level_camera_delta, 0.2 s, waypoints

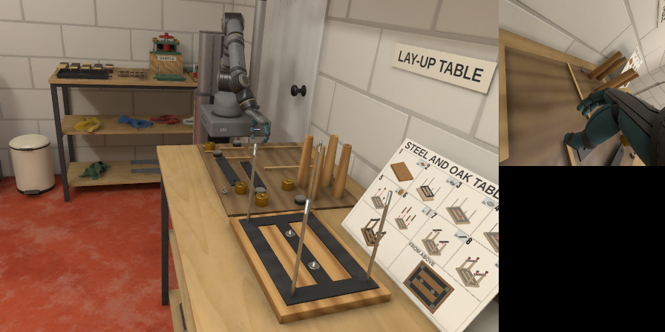R 77 480 1367, 0 100 -1, 76 -1 -65, 43, tips 13 11 104, 20 67 105, 5 68 105. Base. Camera 571, 4 40 92, 100 -9 0

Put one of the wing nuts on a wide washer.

R500500500500500500499t500500500i500500500m500500500 B504512493
